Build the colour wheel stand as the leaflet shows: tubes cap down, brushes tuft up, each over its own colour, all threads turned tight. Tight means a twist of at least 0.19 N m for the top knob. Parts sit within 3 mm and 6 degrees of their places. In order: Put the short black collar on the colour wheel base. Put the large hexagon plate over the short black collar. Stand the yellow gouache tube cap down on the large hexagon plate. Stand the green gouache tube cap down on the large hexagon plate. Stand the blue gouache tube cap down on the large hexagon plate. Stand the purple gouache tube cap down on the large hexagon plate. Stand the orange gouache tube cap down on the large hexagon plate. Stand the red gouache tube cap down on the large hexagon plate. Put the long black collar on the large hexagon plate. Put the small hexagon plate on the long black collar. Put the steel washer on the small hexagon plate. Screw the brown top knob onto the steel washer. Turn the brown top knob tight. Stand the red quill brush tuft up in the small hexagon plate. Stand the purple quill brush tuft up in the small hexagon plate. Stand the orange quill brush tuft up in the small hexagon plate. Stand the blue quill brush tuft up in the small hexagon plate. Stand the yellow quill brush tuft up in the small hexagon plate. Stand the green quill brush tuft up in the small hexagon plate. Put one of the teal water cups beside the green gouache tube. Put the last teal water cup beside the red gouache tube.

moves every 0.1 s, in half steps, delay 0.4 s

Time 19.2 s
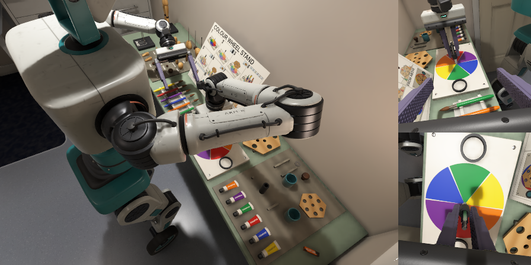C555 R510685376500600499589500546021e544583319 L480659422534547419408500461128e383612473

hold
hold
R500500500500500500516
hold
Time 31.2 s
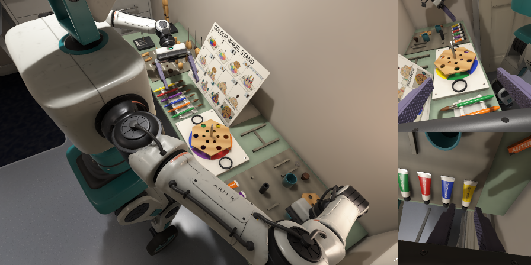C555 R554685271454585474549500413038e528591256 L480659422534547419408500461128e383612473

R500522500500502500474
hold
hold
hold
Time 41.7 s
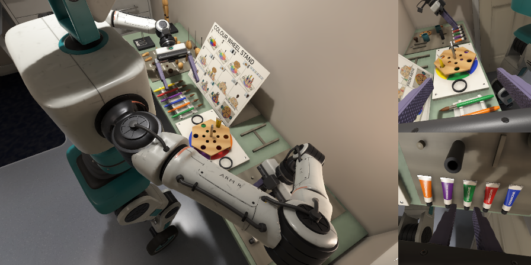C555 R538684304452585478541500409033e533590264 L480659422534547419408500461128e383612473

R504548495500494500500
R503538498
R500520500500498497479e501516504
R500508500
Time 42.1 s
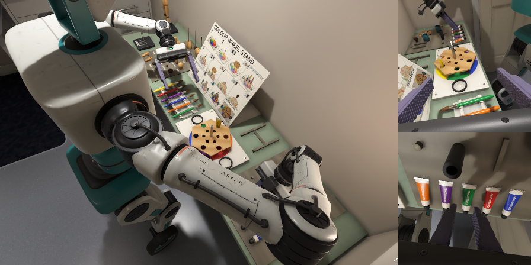C555 R538689303452585477544500410033e534591265 L480659422534547419408500461128e383612473

hold
hold
hold
hold
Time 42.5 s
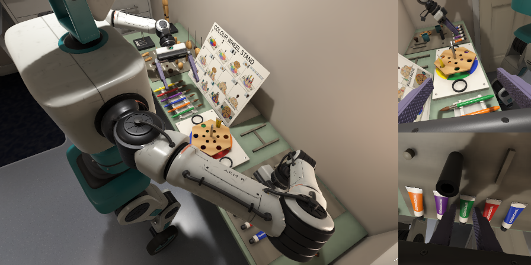C555 R538695303453585475546500411033e536594269 L480659422534547419408500461128e383612473

R500498500
R500490500
R498478501
R496462508500494500500
R491448522500484503500
R481442541500468503500
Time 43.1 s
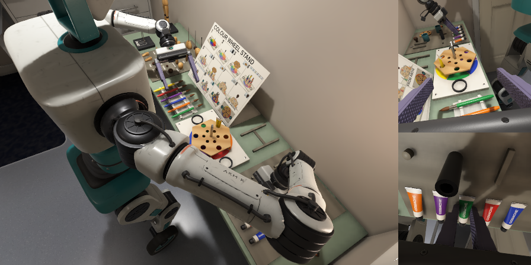C555 R538696303454585475546500411022e536595268 L480659422534547419408500461128e383611473

R474440562500450500500
R468444581506436495500e532480563
R464448596514430492500e528472569
R465452601529432486500
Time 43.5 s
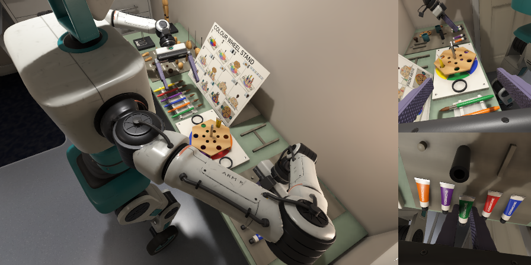C555 R537688305455585473551500414022e535593267 L480659421534547419408500461128e383611473

R468458601547434483500
R469460603561438485500
R467460604570442490500
R463458605575444497500
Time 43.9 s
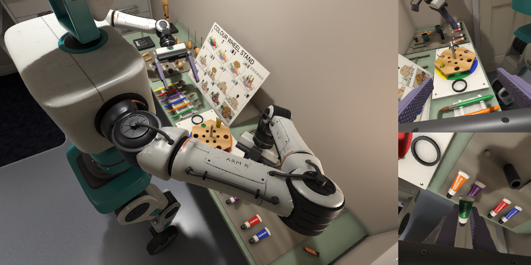C555 R531675322474588461584501446022e541588279 L480659422534547419408500461128e383612473

R459456605576444506500
R454454606576446516500
R453452604575450521500
R453466602575462524500
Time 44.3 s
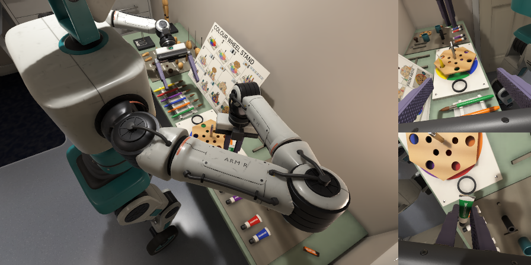C555 R523666344498600495600502493022e539585275 L480659422534547419408500461128e383612473

R457486594570476528500e496520491
R470514577558490524500
R483540557544498519500
R488560544535502517500
